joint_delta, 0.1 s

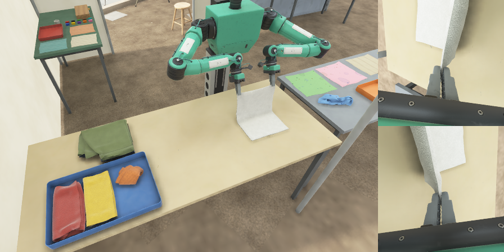R joints 83 42 -99 139 48 -89 9, 450 -135 988, 48 1 -88, 88 1 48, 4. L joints 69 38 -84 138 45 -100 4, 445 114 986, 47 0 -88, -88 -1 -47, 4. Torso joints 688. Base. Camera 1423 -798 1870, -66 23 -72, 34 94 -2

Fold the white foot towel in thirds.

R459496472520461494530496 L461495469519466494528496 B500500500
